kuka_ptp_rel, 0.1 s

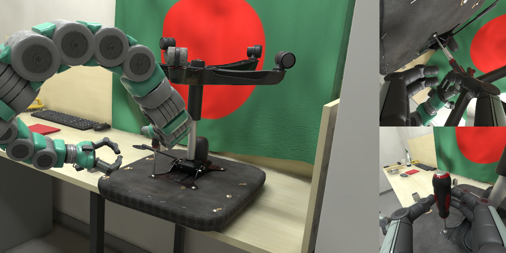R joints 34 15 1 24 -86 -22 131, 778 -344 238, 77 59 -25, 60 -80 -1, 25, tips 0 -21 144, 12 21 146, -12 21 146. L joints -29 16 -13 30 6 -24 -113, 682 -267 157, 75 -65 -13, 57 53 63, 12, tips 0 15 129, 12 -14 130, -12 -14 130. Camera -406 -931 591, 90 36 -25, 39 -92 7

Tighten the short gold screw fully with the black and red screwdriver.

R: PTP_REL {A1 -3.49, A2 -0.83, A3 3.23, A4 1.48, A5 6.74, A6 1.88, A7 -8.26}
R: GRIP(10.3)
L: GRIP(12.4)
